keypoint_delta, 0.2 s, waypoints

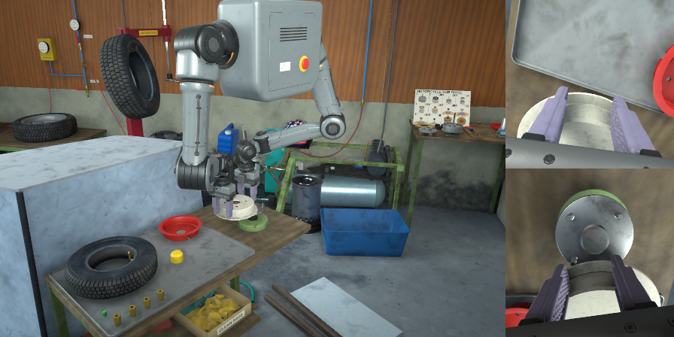R -27 698 1517, 1 100 1, 84 0 -55, 50. L -120 700 1378, -1 100 -1, -84 0 55, 51. Base. Camera 837, 0 35 94, 100 1 0

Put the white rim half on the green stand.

R555497558502500495494501499 L550496571507500502499500506 B500500500
